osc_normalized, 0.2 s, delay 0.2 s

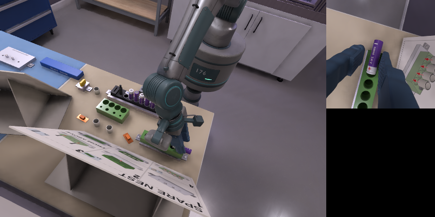R 672 -43 70, 6 41 -91, 99 -12 1, 30. Base. Camera 950 -111 605, -61 -5 -79, -26 95 14

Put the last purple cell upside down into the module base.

[0.003, 0.045, 0.003, -0.226, 0.027, -0.003, 0.33, 0.000, 0.000, 0.000]
